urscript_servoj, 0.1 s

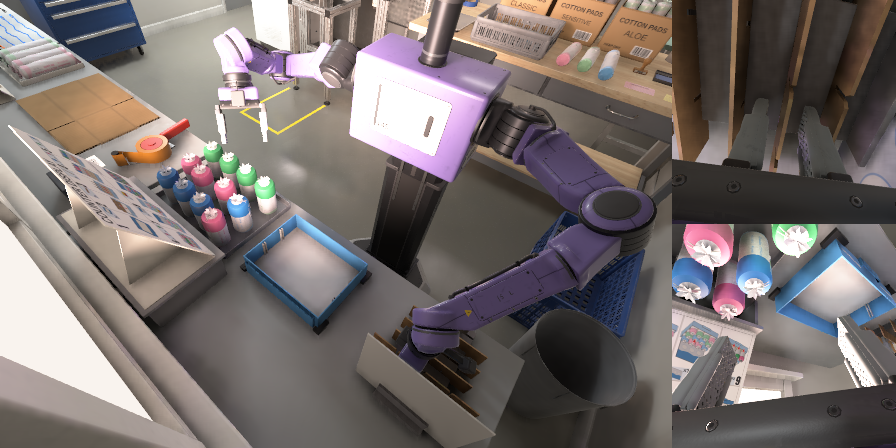R joints 148 117 56 137 -48 -109 19, 374 -334 277, 37 37 -85, -71 70 0, 94. L joints 104 48 48 91 -60 -69 -38, 528 297 49, 0 0 -100, 100 -6 0, 30. Torso joints 776. Base. Camera 829 268 808, -53 -35 -77, -59 81 5
servoj([2.5769, 2.0499, 0.9718, 2.3895, -0.8310, -1.9039, 0.3307]) # right
rq_move(0) # right
servoj([1.8238, 0.8391, 0.8370, 1.5927, -1.0529, -1.2101, -0.6629]) # left
rq_move(174) # left
set_torso([0.776])
set_base([0.000, 0.000, 0.0000])

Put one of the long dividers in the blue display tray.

servoj([1.8243, 0.8410, 0.8361, 1.5939, -1.0530, -1.2104, -0.6638]) # left
rq_move(248) # left
